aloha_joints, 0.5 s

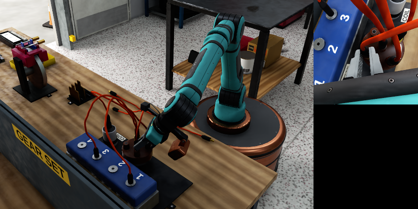R joints -43 26 76 -41 75 -90, 796 495 135, 51 -38 -77, -60 -80 0, 15. Camera 1065 1336 929, -30 -76 -58, -93 38 -1
[-0.751, 0.451, 1.318, -0.710, 1.302, -1.575, 0.14]

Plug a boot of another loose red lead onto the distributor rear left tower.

[-0.749, 0.500, 1.270, -0.687, 1.397, -1.462, 0.00]
